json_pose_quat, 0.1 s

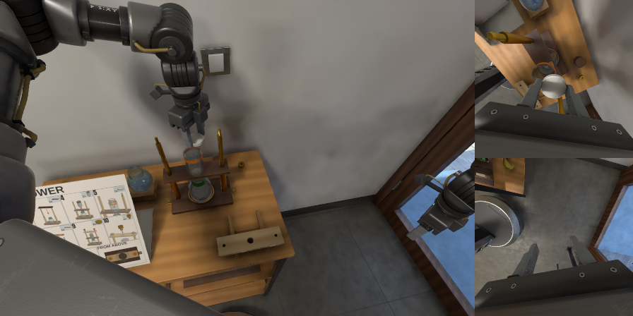R 561 -358 123, 0 0 -100, 84 -54 0, 62. L 518 311 289, 1 0 -100, 99 -15 1, 46. Base. Head 21 49. Camera 122 28 746, 61 23 -76, 36 -93 0
{"right": {"position": [0.561, -0.358, 0.123], "rotation": [0.001, 0.878, 0.478, 0.001], "gripper": 0.062}, "left": {"position": [0.518, 0.311, 0.289], "rotation": [0.003, 0.759, 0.651, 0.002], "gripper": 0.046}, "base": [0.000, 0.000, 0.000], "head": [0.368, 0.862]}

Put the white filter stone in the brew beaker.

{"right": {"position": [0.562, -0.358, 0.122]}, "left": {"position": [0.498, 0.314, 0.282], "rotation": [0.000, 0.754, 0.657, -0.002], "gripper": 0.037}}
